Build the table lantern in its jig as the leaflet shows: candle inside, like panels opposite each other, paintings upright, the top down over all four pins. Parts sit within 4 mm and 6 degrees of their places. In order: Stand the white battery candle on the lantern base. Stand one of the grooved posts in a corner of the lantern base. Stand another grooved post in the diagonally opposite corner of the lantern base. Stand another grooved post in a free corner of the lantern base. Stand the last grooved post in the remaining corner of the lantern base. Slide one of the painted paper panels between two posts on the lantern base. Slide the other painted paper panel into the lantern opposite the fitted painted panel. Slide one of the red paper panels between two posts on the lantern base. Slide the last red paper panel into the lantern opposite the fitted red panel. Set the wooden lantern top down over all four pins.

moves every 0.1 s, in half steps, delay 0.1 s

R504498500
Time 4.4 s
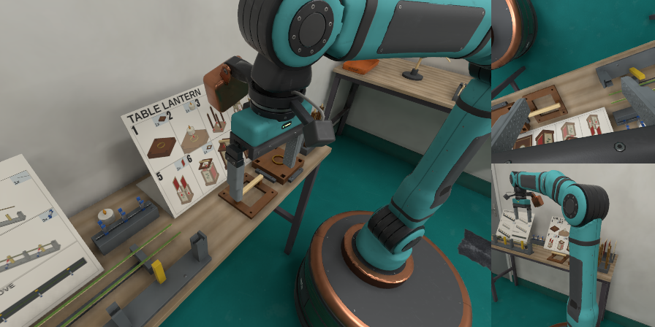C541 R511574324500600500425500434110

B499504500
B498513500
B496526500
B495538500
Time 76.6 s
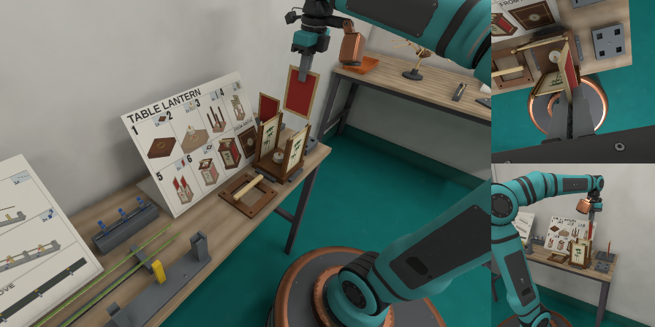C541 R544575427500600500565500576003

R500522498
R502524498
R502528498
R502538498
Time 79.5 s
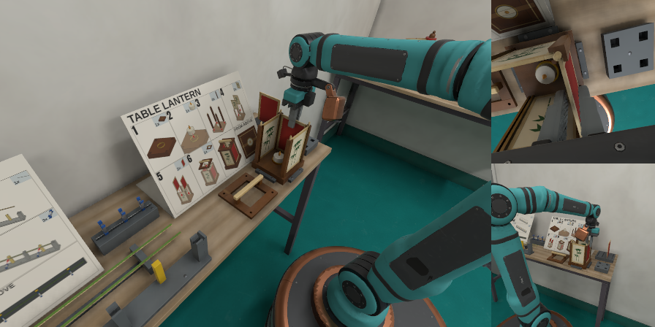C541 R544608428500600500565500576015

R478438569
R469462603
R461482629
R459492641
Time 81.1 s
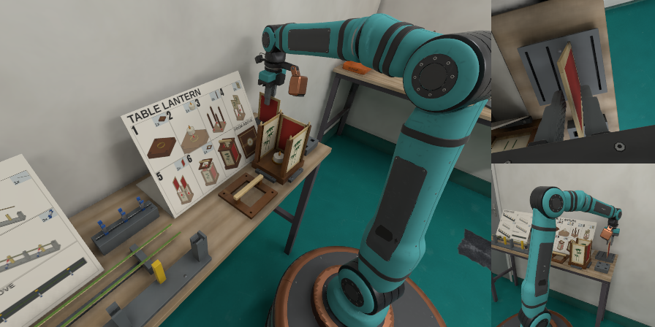C541 R529620477500600500565500576020

hold
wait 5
R500496498500500500480
hold
hold
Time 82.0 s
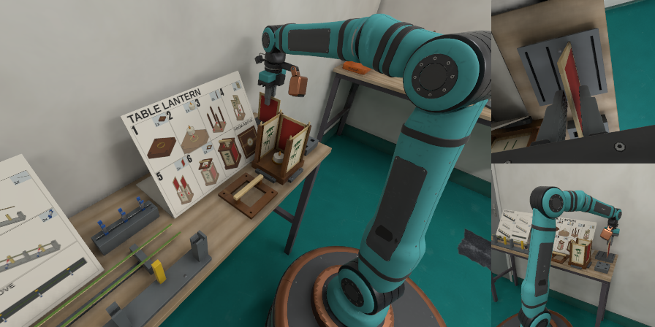C541 R529620477500600500565500576003

hold
hold
hold
R498478494
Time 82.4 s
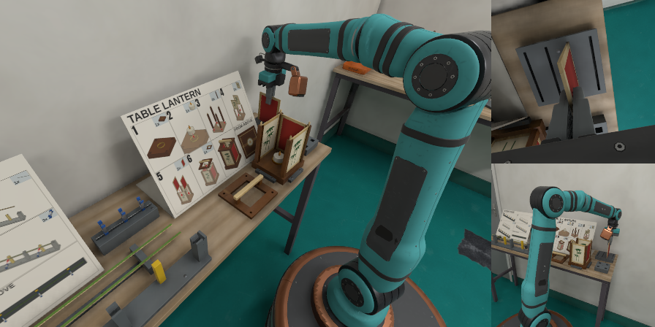C541 R529620477501600501565499576003

R498456494
R498432490
R498422486498498504500
R498428482498492504500
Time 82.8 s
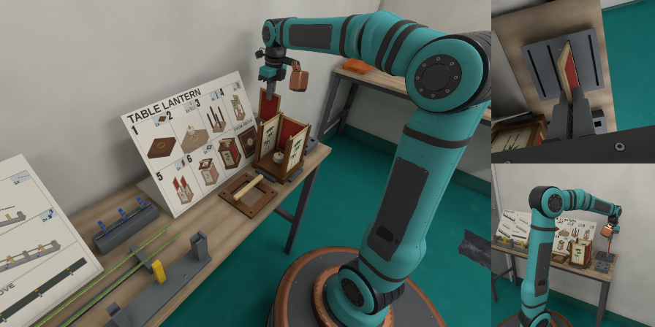C541 R529612476500600500564500576003

R499440478498482502500
R499444470500462500500
R499440458500440500500
R499426442502418500500
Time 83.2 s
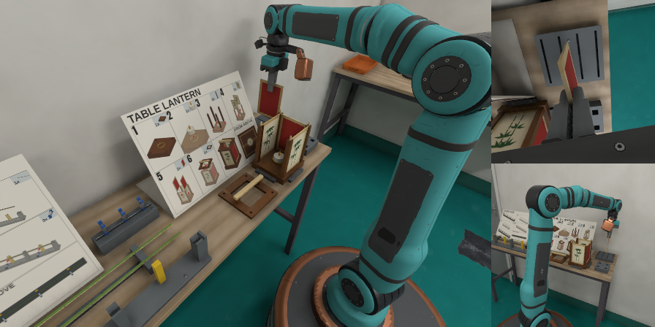C541 R529603472500600500551501586003

R500412426502402500500
R498404416502394500500
R498400410500388500500
R498400410500386500500
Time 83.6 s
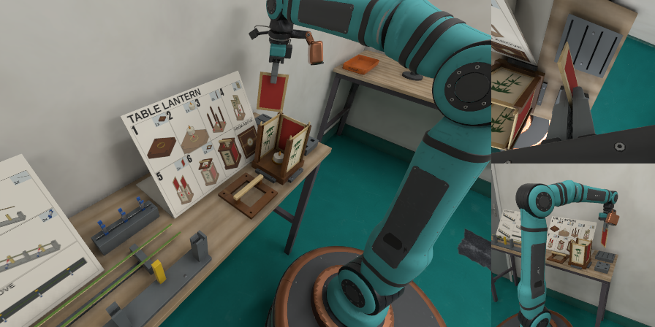C541 R528589460500600500497500600003

R498404410500386500500
R498412410502386500500
R498426410502386500500
R498440408500386500500
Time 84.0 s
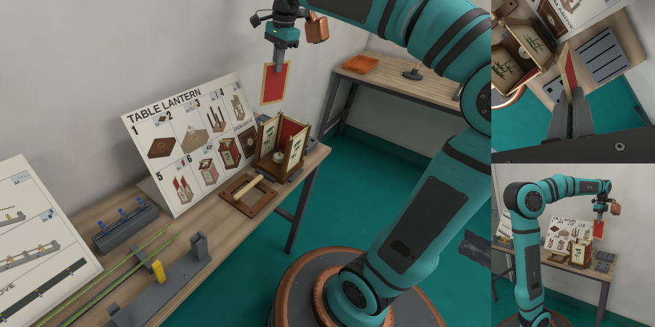C541 R528573445500600501433499574003

R498452410500386500500
R498464410500386500500
R500474410500386500500
R500484408500386500500
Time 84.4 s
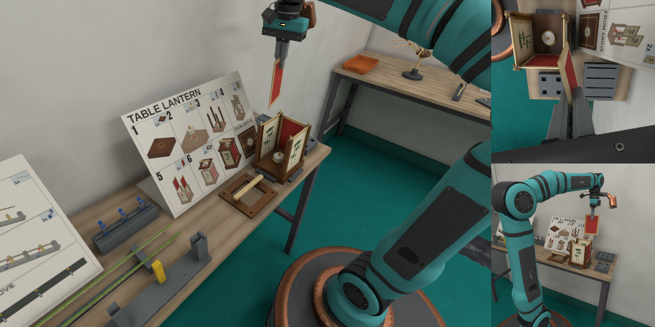C541 R528568431500600501402500521003

R500490410500386500500
R498494410500386500500
R500496412500388500500
R500498424500392502500
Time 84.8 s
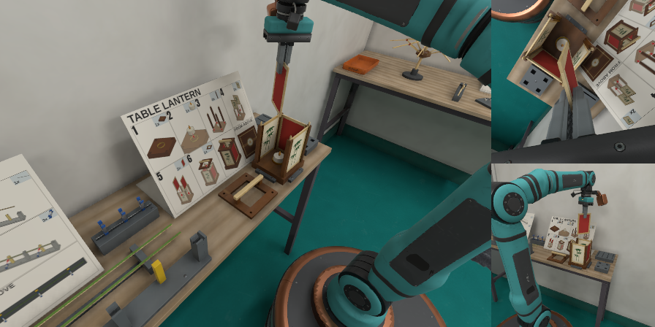C541 R527567418500600501406501467003

R502502438498400502500
R501506452498422500500
R501514460498448500500
R501524468500472500500
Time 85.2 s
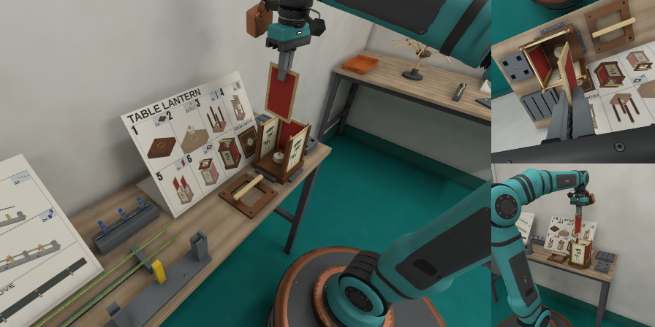C541 R527568410500600501431500428003

R501532476
R500526484
hold
hold
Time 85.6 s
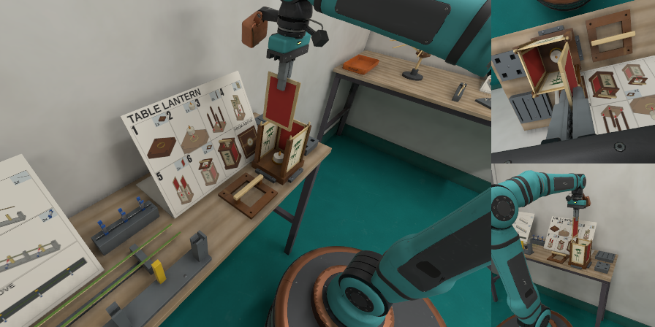C541 R527573407500600501435500424003

hold
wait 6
R504504500
R504510500
R504516500
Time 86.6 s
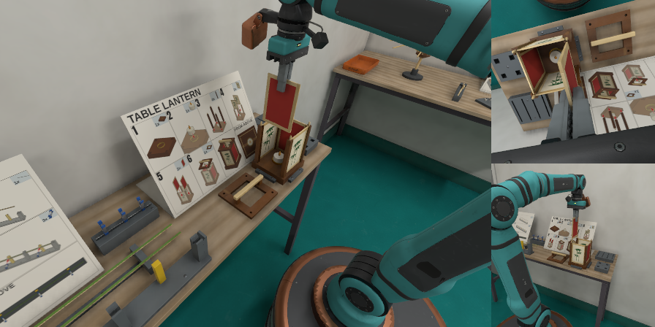C541 R527574407500600501435500424003

R502518500500498500500
R502520500
R502522498
R502524498
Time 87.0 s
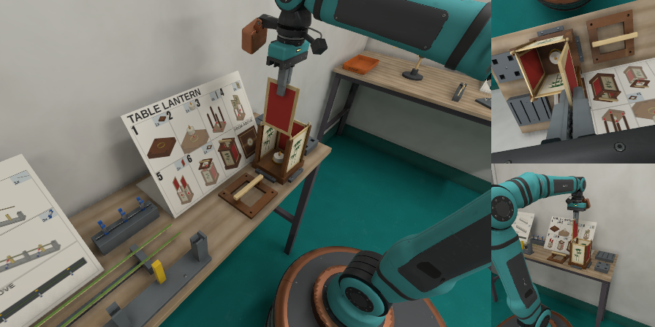C541 R527577407500600500436500423003

R502528498
R502538498
R500550498
R500566498
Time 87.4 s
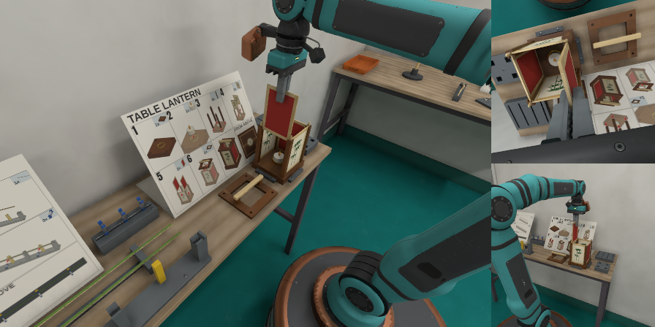C541 R527584407500600500436500423003

R500578498
R502590500
R502594500
R502594498
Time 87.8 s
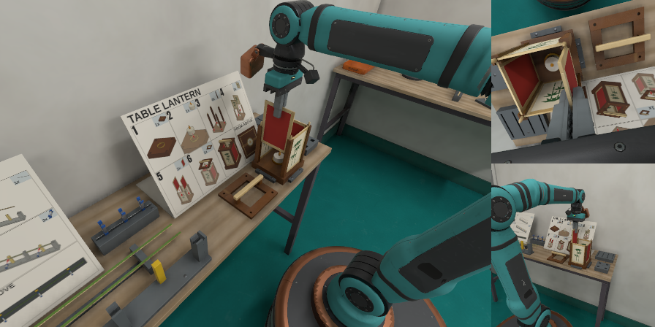C541 R527596407500600500436500423003

R502588498
R502578498
R502566498
R502552498
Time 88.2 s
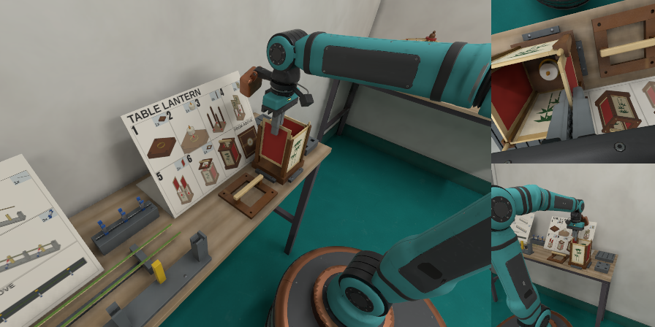C541 R527610407500600500436500423003

R502540498
R502524498
hold
hold
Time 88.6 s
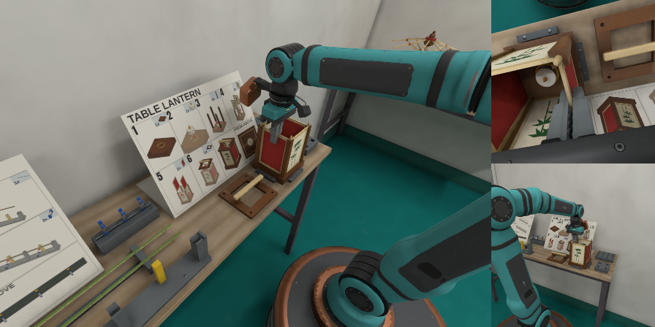C541 R528615407500600500436500423003

hold
R502504500500500500512
hold
hold
R500498498
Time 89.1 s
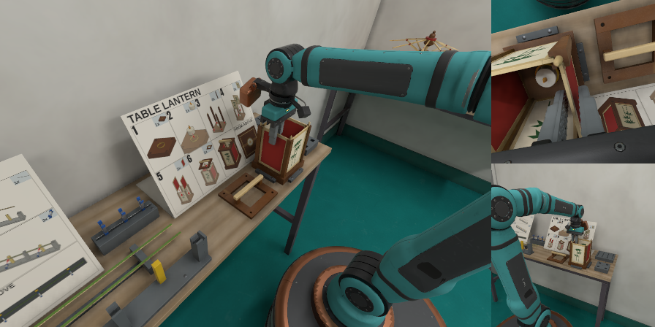C541 R528615407500600500436500423015

hold
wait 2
R502476498
R502454498
R498434498
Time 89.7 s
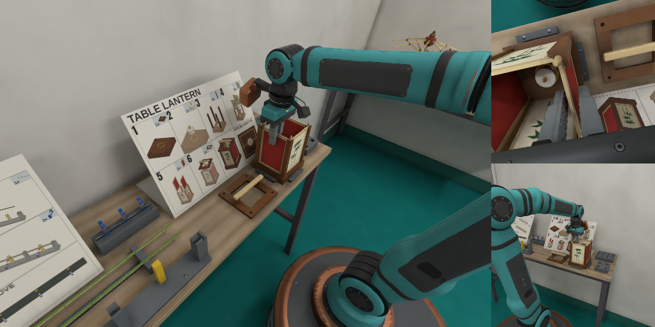C541 R527614407500600500436500423015

R492426498500498500500
R484438498500488500500
R474456495500472500527
R458482487500454500500
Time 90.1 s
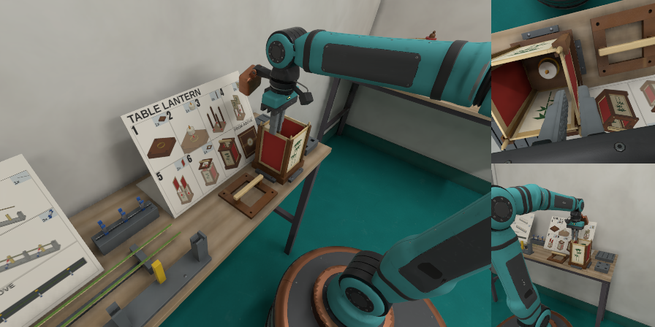C541 R526604407500600500438500421018

R447502479500442500500
R447518473500442500500
R457526469500444502500
R467534467500440502500
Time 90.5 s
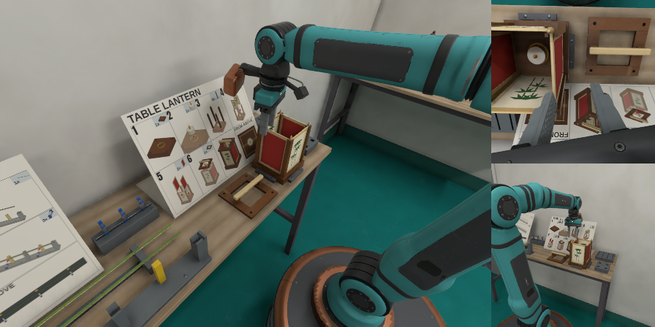C541 R517605403500600501467501406042

R473542461498430502500
R475558451498416500500
R475574439500404500500
R476590429500396500500
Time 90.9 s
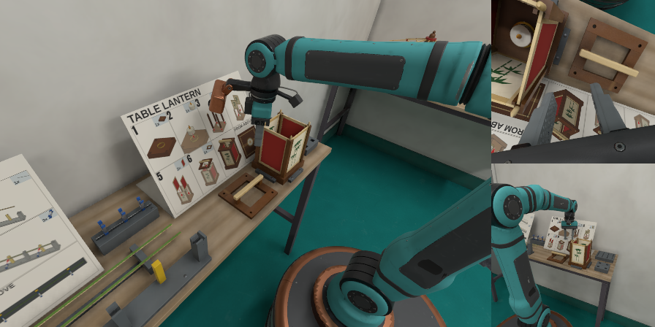C541 R513613396500600500509500400042

R478596423500394500500
R480592427500402500500
R482582434498414500500
R487564448498432502500
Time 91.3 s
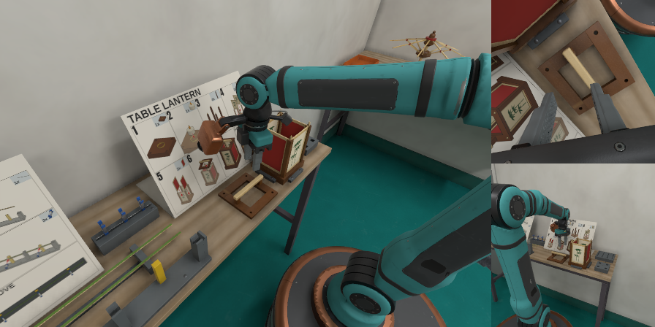C541 R510626386500600501555500417042

R491548462498450502500
R495528476500470502500
R498512488
hold
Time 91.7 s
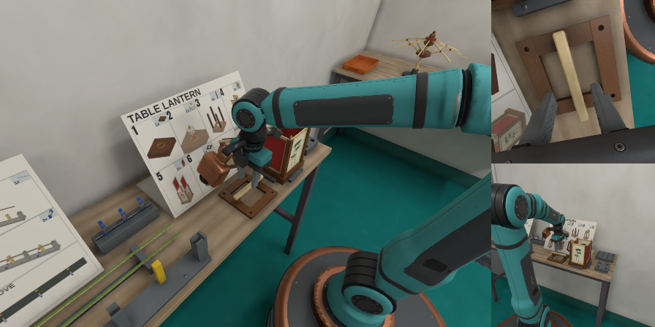C541 R508634381500600500576500435042

hold
hold
R502518500
R502536500498500498500
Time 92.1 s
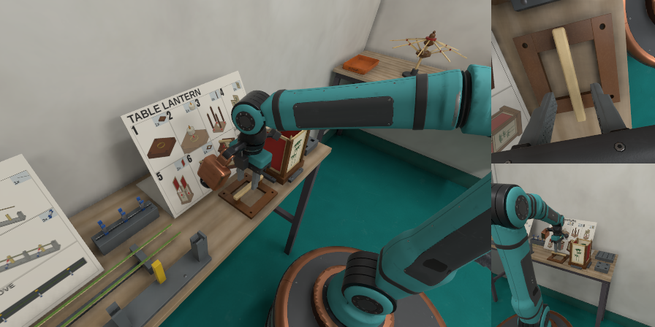C541 R508635380499600500577501436042

R502550500
R502550498
R502534498
R502518498
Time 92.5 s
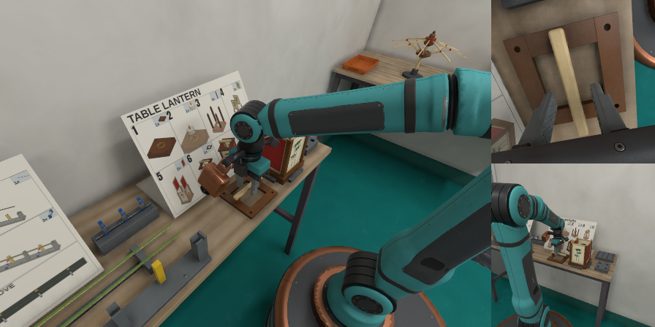C541 R508643380501600499577499436042

hold
hold
hold
R500498500500500500460
R502498500500500500460
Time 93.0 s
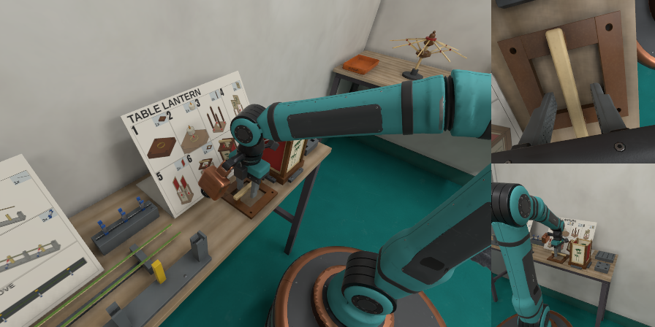C541 R508644380501600499577499436042

R502498498500500500460
R502498498
hold
hold
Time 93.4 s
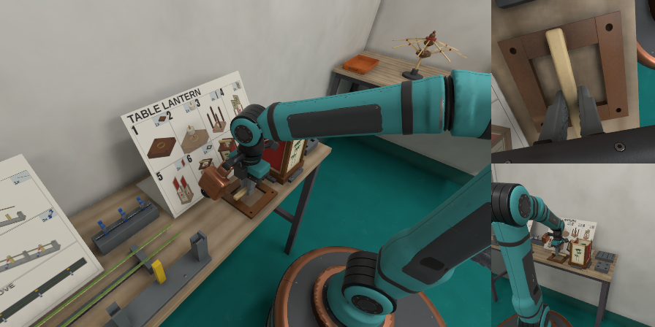C541 R508644380501600499577499436014

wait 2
R500474500
R500446500
R502408500
R502378498
R502356498
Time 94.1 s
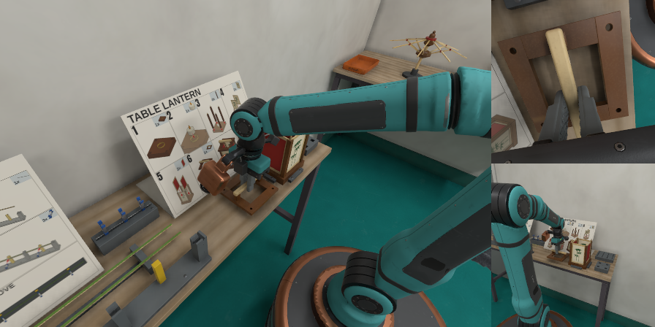C541 R508635380500600499577499436014

R502348498
R504344502
R508346506
R521356525
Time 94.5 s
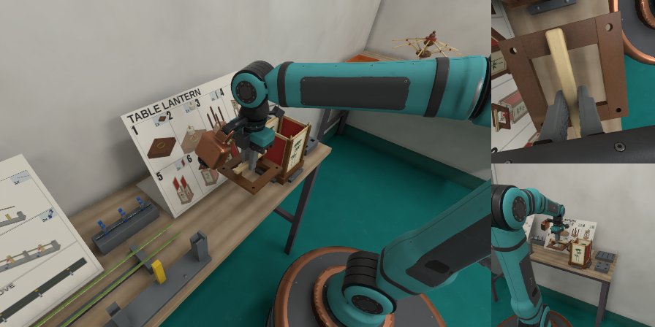C541 R508612380500600499577499436014

R539372547
R562404578
R578436598502500500500
R589466614
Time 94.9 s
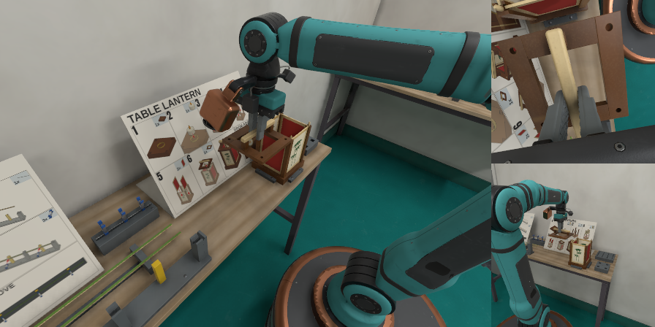C541 R515592390500600499577499436014

R593486618
R591500616
R583512606
R564526580
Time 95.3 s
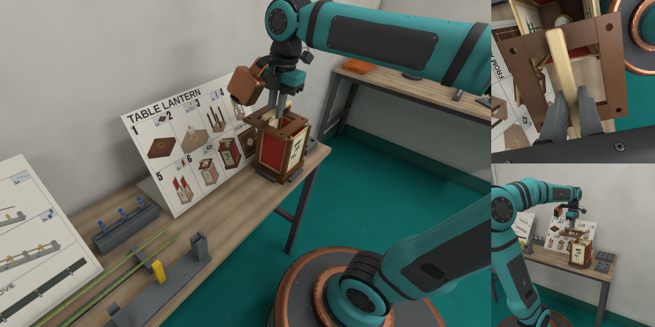C541 R529590408499600499577500436014

R541536551
R521530525
hold
hold
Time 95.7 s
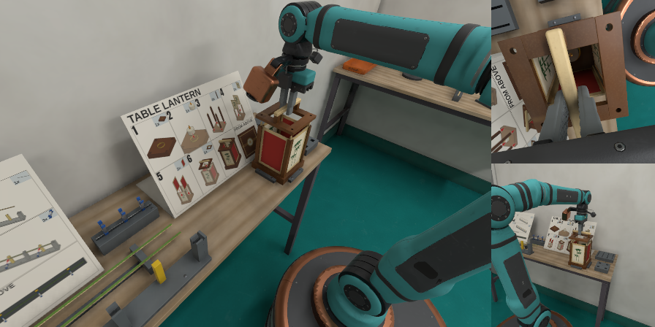C541 R534595415500600500577500436014

hold
hold
hold
R502506500
R502512500
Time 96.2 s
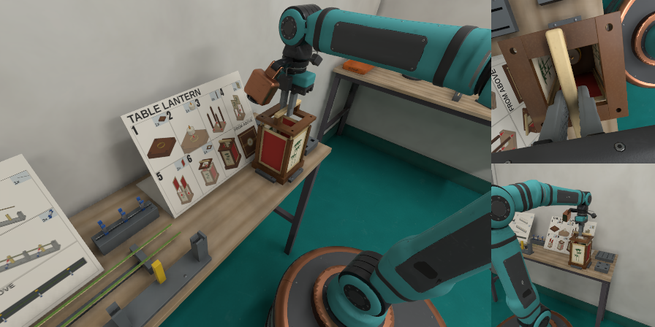C541 R534595415500600500577500436014

R502516500
R500516498
R500516498
R500516498
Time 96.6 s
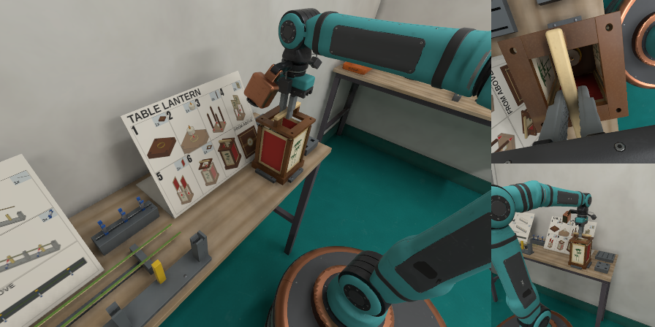C541 R534599415500600500577500436014

R502518498
R502516498
R502510498
hold
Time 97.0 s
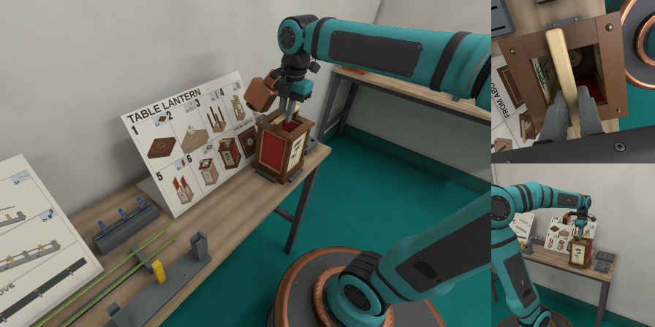C541 R534601415500600500577500436014

hold
R500506500500500502519
hold
hold
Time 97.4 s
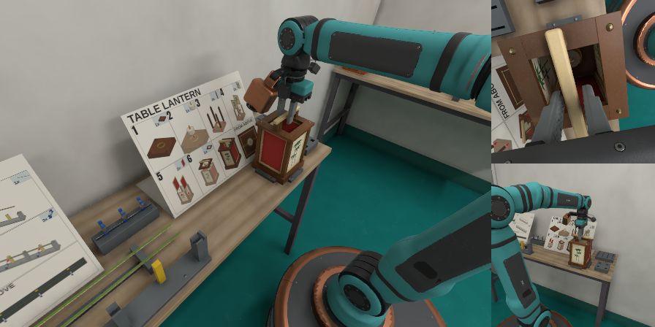C541 R534602415500600500577500436033

R502498498
hold
hold
hold
R502478498
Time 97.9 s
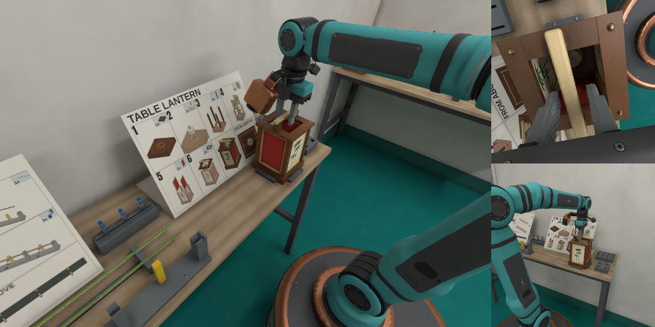C541 R534602415499600500577500436033

R502454498
R506426492
R512408486500500500540
R525402471500500500540
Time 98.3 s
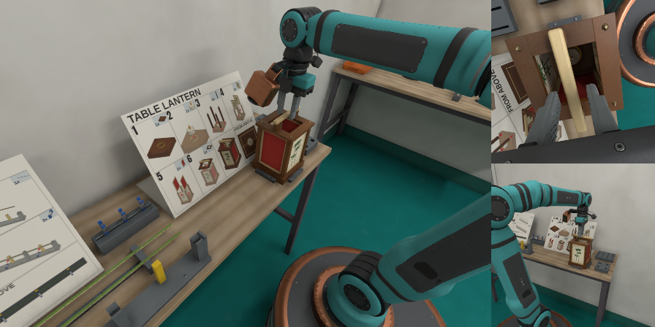C541 R535593415499600500577500436036

R535406457500500500540
R537424453500500500540
R533442457500500498525
R523466473
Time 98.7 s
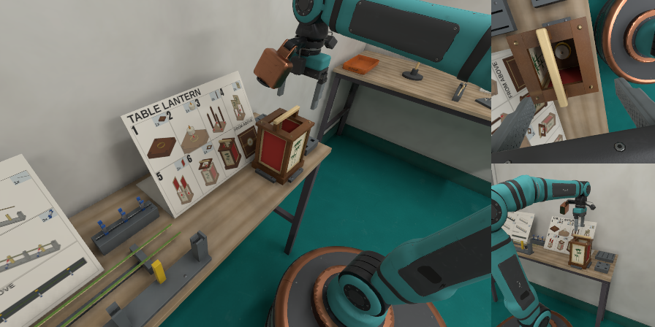C541 R540580408499600500577501436101

R512482484
R506492494500500500500
R502496496
hold
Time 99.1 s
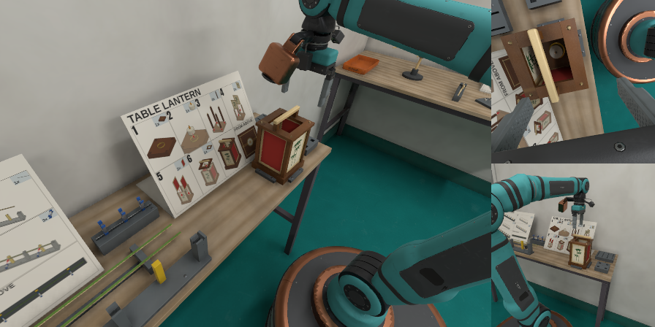C541 R541578407500600500577500436101

hold
hold
hold
hold
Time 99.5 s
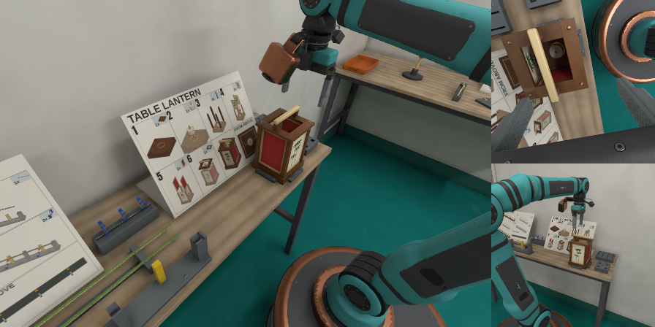C541 R541578406500600500577500436101

hold
hold
hold
hold
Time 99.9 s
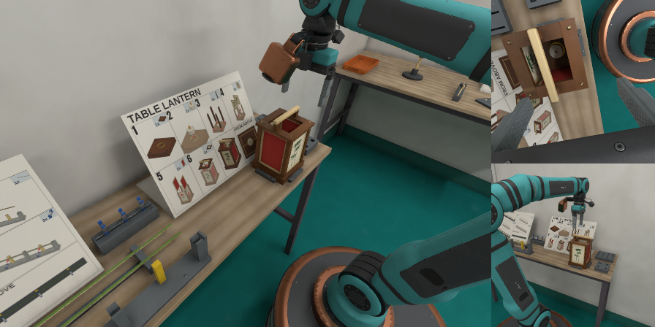C541 R541578406500600500577500436101

done
